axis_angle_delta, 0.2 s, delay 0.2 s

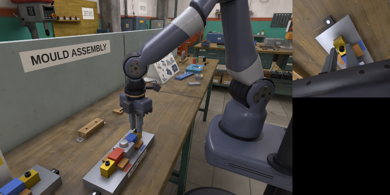R 403 244 77, -1 0 -100, -96 27 1, 21. Base. Camera 147 692 423, 40 -82 -41, -90 -44 1

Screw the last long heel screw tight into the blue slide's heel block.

position: -0.1 0.0 0.2; rotation: 0.01 0.00 1.00 54.4; gripper: 1.6
base: 0.0 0.0 0.0
